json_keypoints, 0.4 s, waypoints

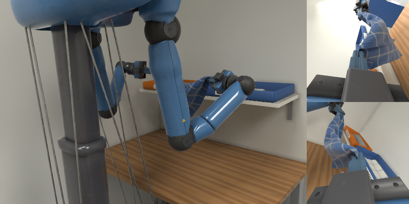R 480 -130 455, 39 92 0, 64 -27 72, 2. L 471 207 486, 24 -97 -10, -6 9 -99, 2. Camera -565 -805 623, 69 69 -20, 70 -71 -5
{"right": {"points": [432.7, -240.5, 455.3, 472.5, -127.0, 447.1, 486.6, -133.0, 462.8]}, "left": {"points": [442.5, 322.4, 497.9, 470.7, 207.6, 474.8, 472.0, 205.6, 496.5]}}

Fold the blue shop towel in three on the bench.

{"right": {"points": [434.8, -222.2, 522.7, 483.9, -113.8, 503.9, 493.5, -117.0, 521.2]}, "left": {"points": [427.8, 319.0, 445.1, 463.5, 204.9, 430.8, 465.4, 204.7, 450.7]}}
